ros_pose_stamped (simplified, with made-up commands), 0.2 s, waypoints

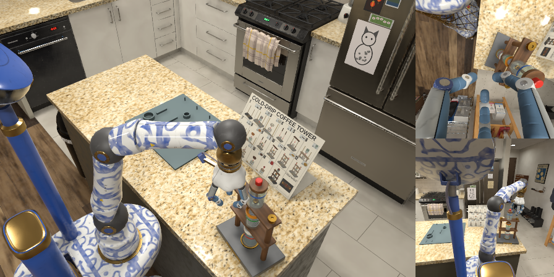R 308 -292 406, 5 1 -100, 94 -34 4, 33, tips 0 -25 147, 21 12 146, -21 12 147. Base. Camera -107 -680 1163, 48 55 -68, 75 -66 0
pose: {position: {x: 0.3077, y: -0.2917, z: 0.4060}, orientation: {x: 0.817, y: 0.576, z: 0.024, w: 0.008}}
gripper: {position: 0.0332}
thumb: {thumb_x: 0.0000, thumb_y: -0.0246, thumb_z: 0.1468}
index: {index_x: 0.0214, index_y: 0.0123, index_z: 0.1463}
middle: {middle_x: -0.0212, middle_y: 0.0123, middle_z: 0.1465}
base: {forward: 0.0000, left: 0.0000, turn_left: 0.000}

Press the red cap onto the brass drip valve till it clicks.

finished: true
